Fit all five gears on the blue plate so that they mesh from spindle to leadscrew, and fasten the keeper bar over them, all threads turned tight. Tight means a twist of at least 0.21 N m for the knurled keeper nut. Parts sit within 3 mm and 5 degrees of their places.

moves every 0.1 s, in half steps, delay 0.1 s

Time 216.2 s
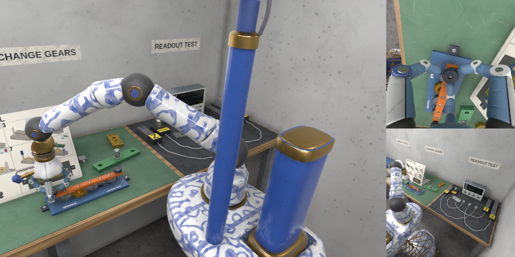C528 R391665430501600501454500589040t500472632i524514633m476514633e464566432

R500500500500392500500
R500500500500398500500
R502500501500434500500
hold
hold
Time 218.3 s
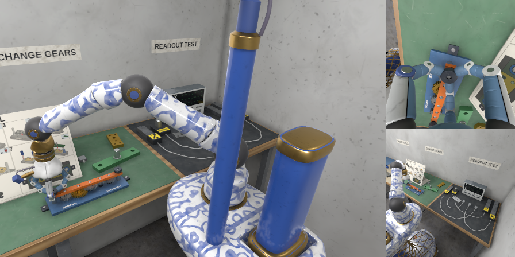C528 R391666431502600500471500596022t500478632i516507631m484507631e464568433

R506496512502604501500
R507496511500584500500
R507496511500564500500
R507496511500552500500t500521485i474490478m522487480
R507496511503550500500
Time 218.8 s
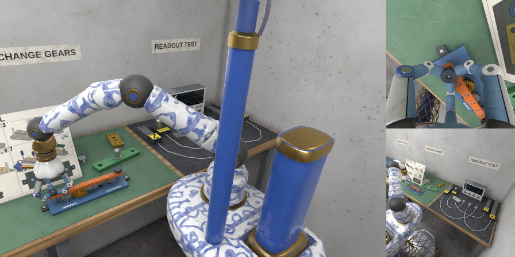C528 R392666431501600500543500590022t500477632i518505632m486508631e464566428

R507496511501550498500i472492478m520486481
R508496509500550500500
R508496509500550500500
R509496507500552500500
R509496507501552498500i471494477m518485482
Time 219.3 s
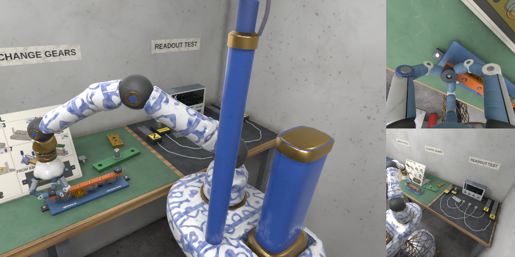C528 R392666431501600500577499564022t500477632i519504632m488509630e465565425

R509496507501552498500
R512496504498552499500i470496477m516482482
R513496500500548500500i471499479
R512496501500530500500t500522484m515479481
Ri474496480m514479482
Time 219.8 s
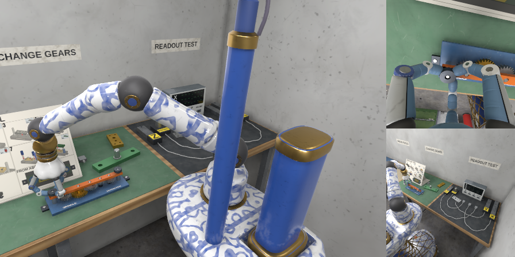C528 R392666431500600501596499527021t500476633i516504631m490511630e465565422

hold
R509496502501504498500i474496481m513478482
hold
Rt500524483m512477482
R507496501t500519488i480493486m512483486
R500496497t500507496i492498496m504494496
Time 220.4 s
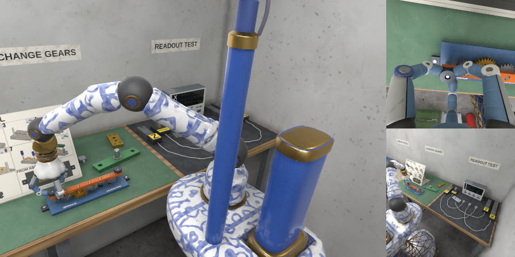C528 R392665431501600501597499525021t500476633i515505631m489511631e465565421

R491496495t500499500i499500500m501500500
Ri500501500m499500500
R492498497t500497500i500500499m499499499
Rt500497500i501500499m498498499
Rt500495500i505503499m494500499
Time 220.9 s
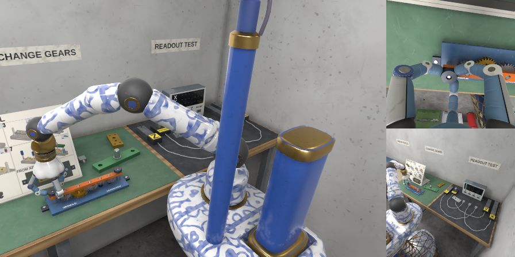C528 R392665431501600501597499524027t500474633i518506632m488515632e464567421

Rt500495500i508507500m488502500
Rt500498499i509509500m487502499
Ri505506501m490499501
Rt500502500i501503501m496498501
R502494501i499500501
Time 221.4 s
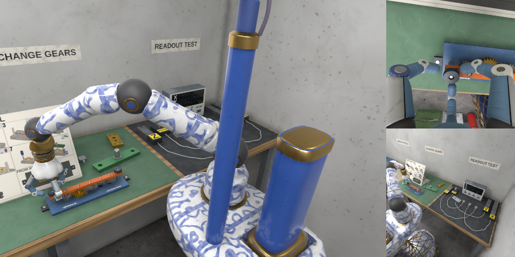C528 R391665430501600501597499524044t500470632i526514632m475517631e464567421

R500474500
R502448501500498500500
R510422500499490504500
R526406500501478508500
R551404500502460517500
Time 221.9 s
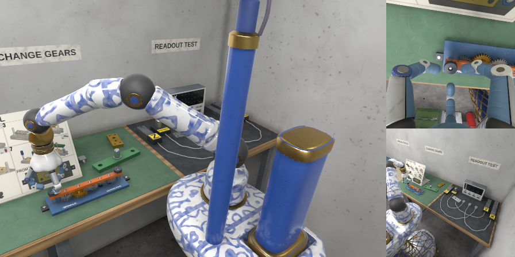C528 R391656430500600501596500527043t500471633i526515633m474515633e467562421

R572416498506442522500
R577428499509440525500
R567438499510446520500
R547456499507460513500
R531472499505474509500
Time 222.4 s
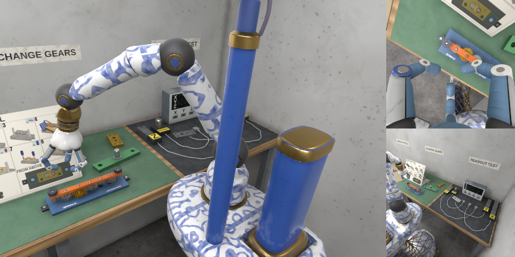C528 R407634430480598501573514566043t500471633i526514633m474515633e493538424

hold
R506496499
hold
R500498500500500500500
R500500500
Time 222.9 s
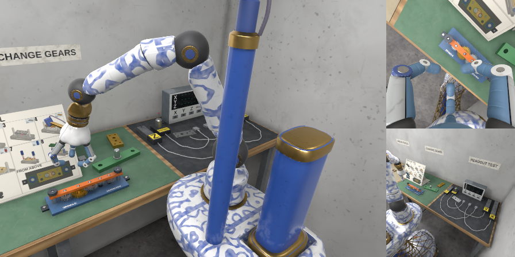C528 R411631430476597501565515575043t500471633i526514633m474515633e500534425

hold
hold
hold
hold
hold
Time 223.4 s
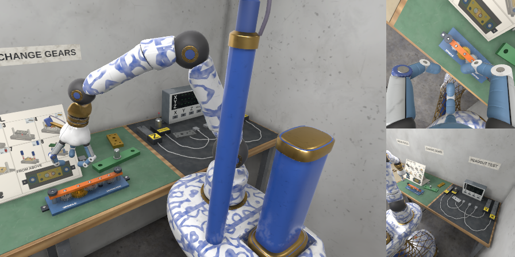C528 R411631430476597501564515575043t500471633i526514633m474515633e500534425

hold
hold
hold
hold
hold
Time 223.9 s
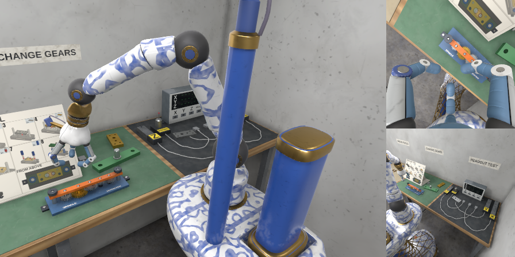C528 R411631430476597501564515575043t500471633i526514633m474515633e500534425

done
